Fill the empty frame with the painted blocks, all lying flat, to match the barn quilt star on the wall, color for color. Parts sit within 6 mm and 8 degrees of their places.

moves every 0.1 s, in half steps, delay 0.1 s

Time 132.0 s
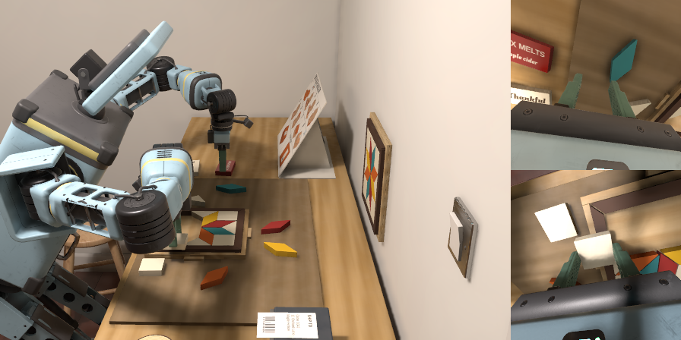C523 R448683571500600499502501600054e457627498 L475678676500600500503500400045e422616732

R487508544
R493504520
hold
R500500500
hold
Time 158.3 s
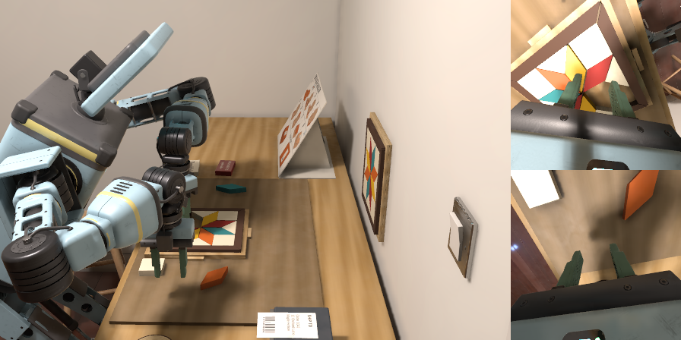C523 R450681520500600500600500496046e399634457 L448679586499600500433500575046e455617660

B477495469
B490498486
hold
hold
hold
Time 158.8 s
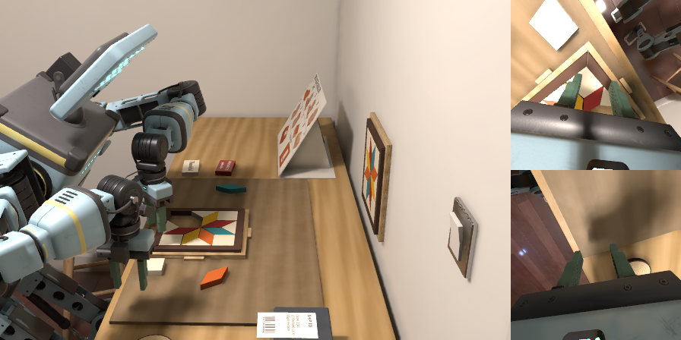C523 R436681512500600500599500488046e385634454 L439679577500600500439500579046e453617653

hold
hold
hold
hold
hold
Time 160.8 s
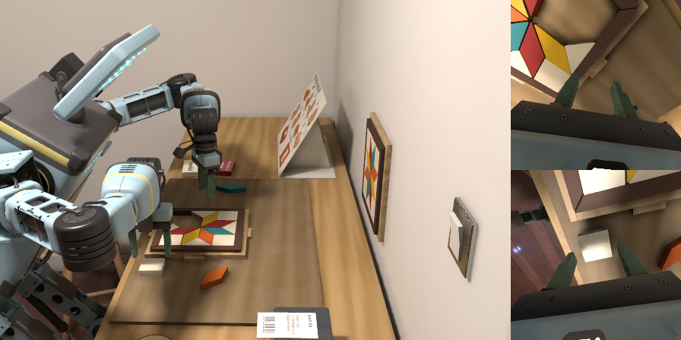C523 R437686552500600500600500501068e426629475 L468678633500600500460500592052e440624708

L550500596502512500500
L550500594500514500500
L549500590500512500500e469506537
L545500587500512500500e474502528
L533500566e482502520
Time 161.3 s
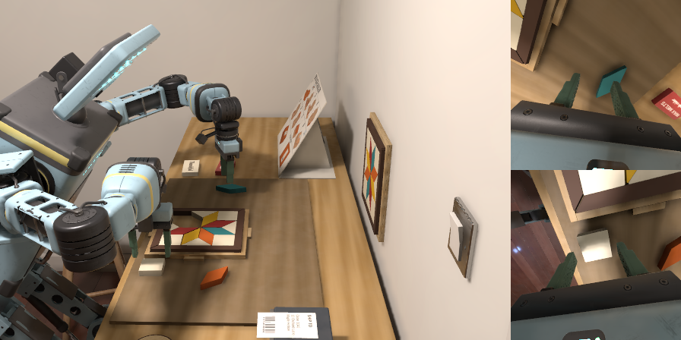C523 R438686552500600500600500501068e426629475 L482678659499600500471500596052e432627719

L521500538502504498500
L509500517502504498500
hold
L500500500
hold
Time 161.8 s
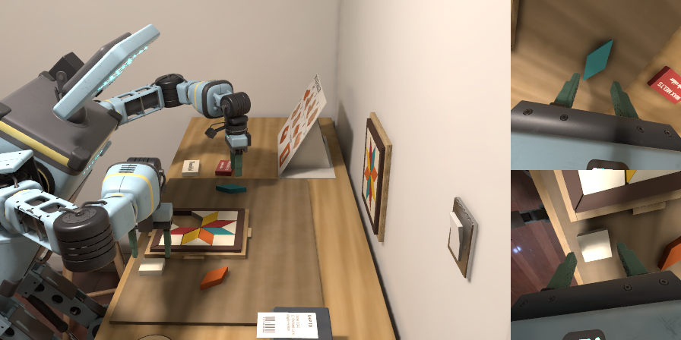C523 R438686552500600500600500501068e426629475 L486678666500600500475500597052e430627720

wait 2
R500516498
R498532498
R498534498
R500524500
R500512500
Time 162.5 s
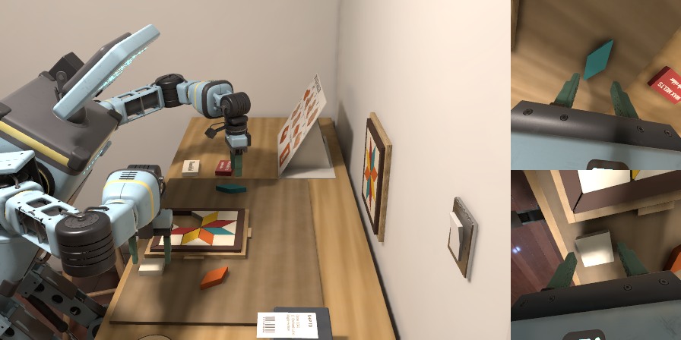C523 R437691552500600500600500501068e426633475 L486678666500600500475500597052e430627720

hold
hold
R500500500500500500480
hold
hold
hold
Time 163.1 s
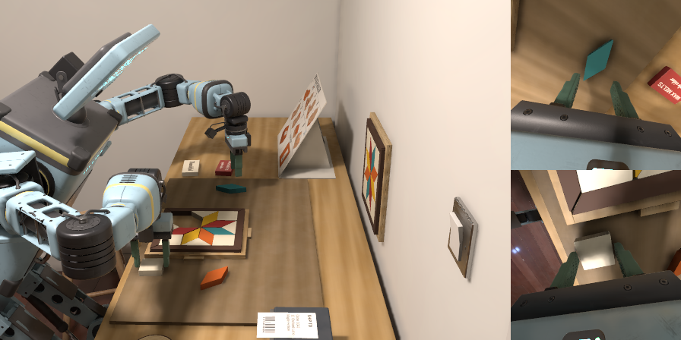C523 R437692552500600500600500501055e426633475 L486678666500600500475500597052e430627720

hold
hold
R500482500500500500490
R500464502
R501460512
R504468530
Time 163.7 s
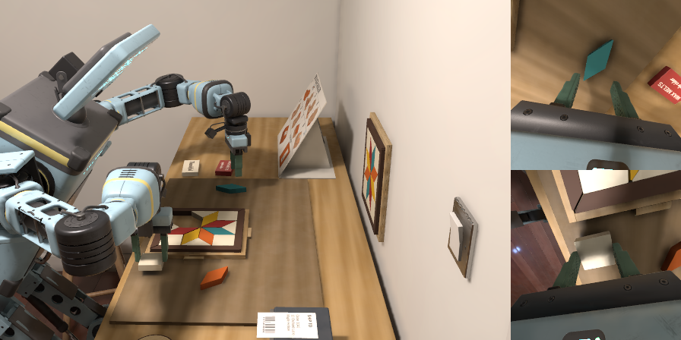C523 R437686553500600500600500501054e427630476 L486678666500600500475500597052e430627720

R509474559e547474556 Le500502500
R513480585e563476585
R516488599500502500500e564482597
R516496603e558490602
R514500601e549494604
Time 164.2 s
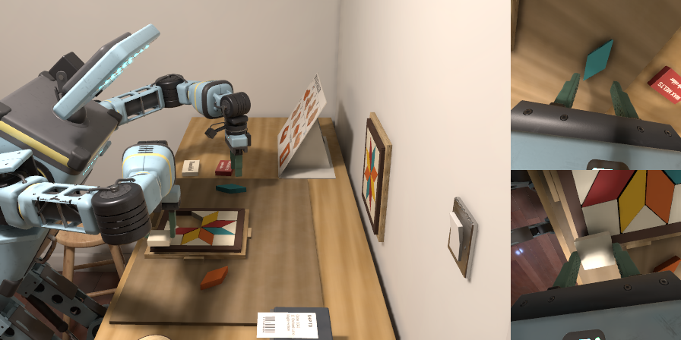C523 R441682575500600499600500500054e442625498 L486678666500600500475500597052e431628720

R514500603e540494599
R516502601500502500500e532498604
R516502601e524496600
R514508599
R513510591502502498500
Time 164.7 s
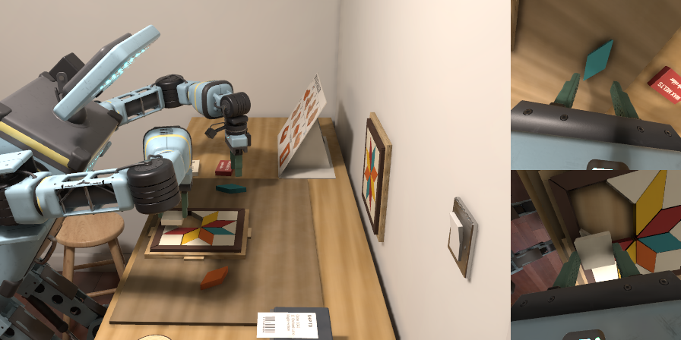C523 R445683603499600499600501499054e450624526 L486678666500600500475500597052e431628720

R511510567
R507508542
R503504518
hold
hold
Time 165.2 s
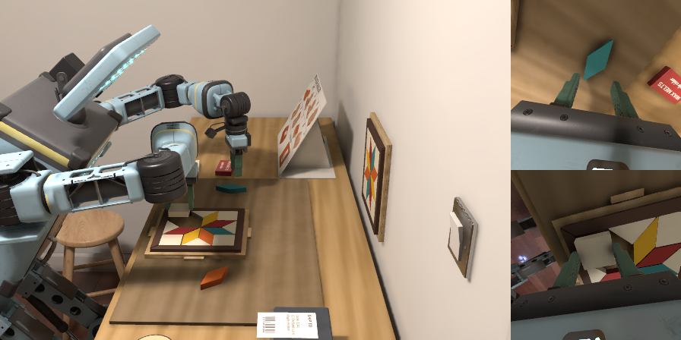C523 R447685613500600500600500498054e451626536 L486678666500600500475500597052e431628720

hold
R500506498
R500510498
R500512498
R500510500
R498510500
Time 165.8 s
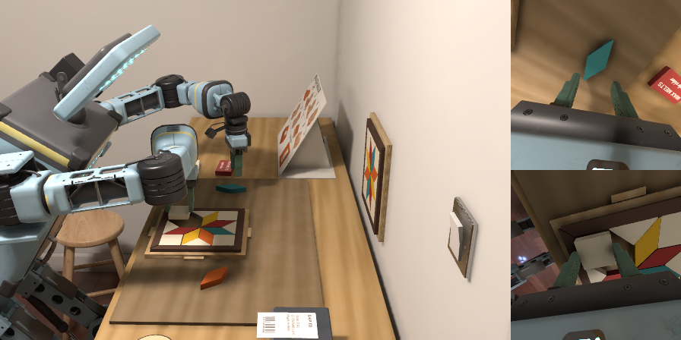C523 R447687613500600500600500498054e451627536 L486678666500600500475500597052e431628720

R498512502
R498512502
R498510502
R498506502
hold
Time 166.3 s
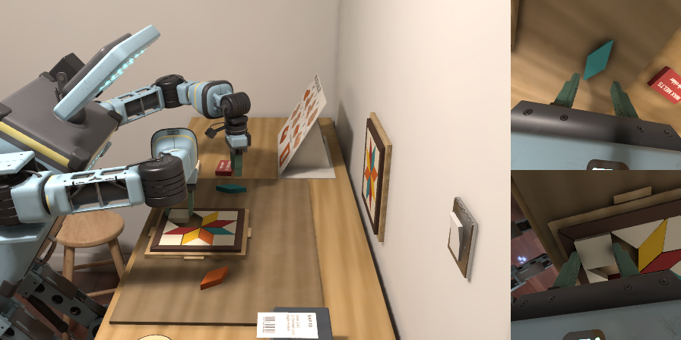C523 R446690613500600500600500498054e452629536 L486678666500600500475500597052e431628720

hold
R500500500500500500510
R500500500500500500508
hold
hold
hold
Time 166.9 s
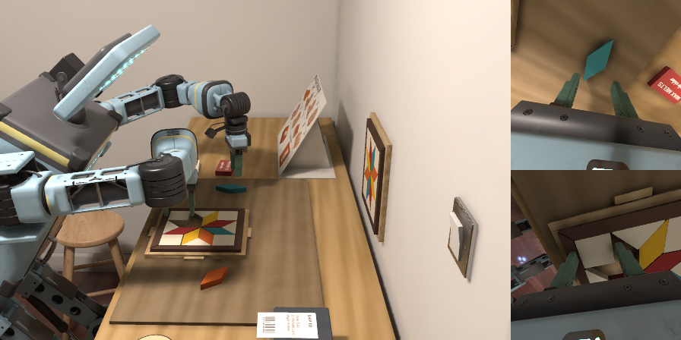C523 R446690613500600500600500498062e452629537 L486678666500600500475500597052e431628720

hold
R505486488500504500490
R510472471500512500500
R522470446500522500500e495478444
R530478425500528500500e492482426
R535486415500532500500e487490415
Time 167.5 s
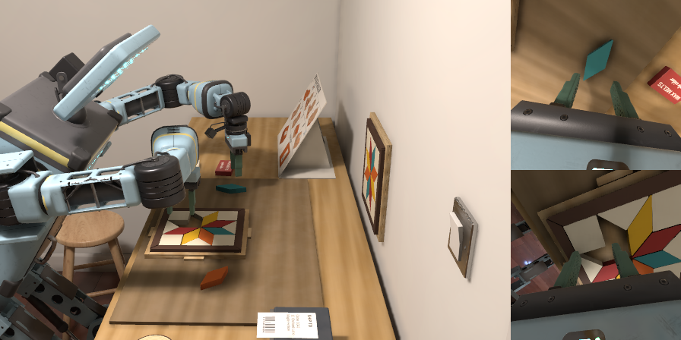C523 R450684603500600500599500483052e451625526 L486678666500600500475500597052e430628720

R537494411500536500500e485500413
R537500409500536500500e479502415
R539500409500536500500e475502418
R539500409500536500500e472502424
R537500409500536500500e468502426
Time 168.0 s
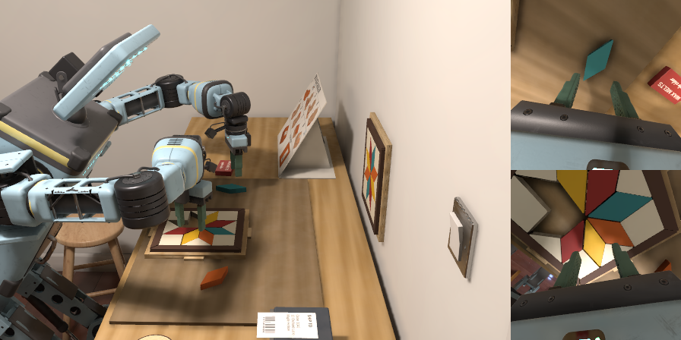C523 R461684578500600500588500452052e444626503 L486678666500600500475500597052e430628720

R537500409500536500500e466502432
R537498409500536500500e462502433
R537500409500536500500e463504441
R537504409500536500500e464506447
R537506411500534500500
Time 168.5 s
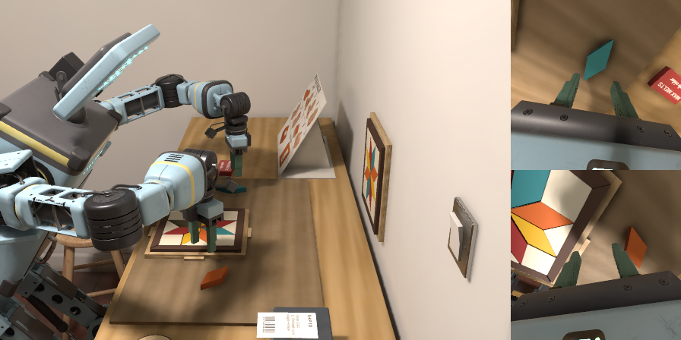C523 R470684554500600500566500425052e434627485 L486678666500600500475500597052e430628720

R533510417500532500500
R525510440498524500500
R515508465498514500500
R507504483500506500500
R502502494500502500500
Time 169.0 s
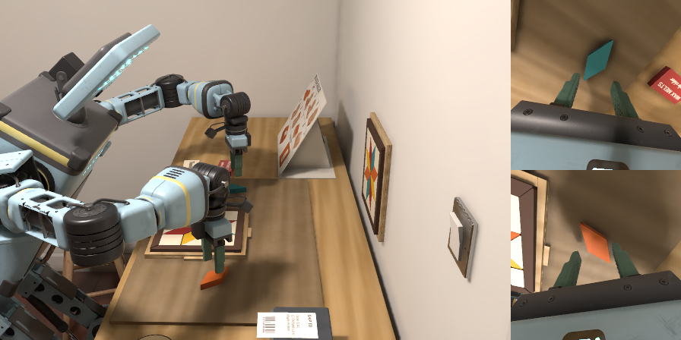C523 R476686539500600500551500414052e429629478 L486678666500600500475500597052e430628720

hold
R500500502
hold
hold
R500516502
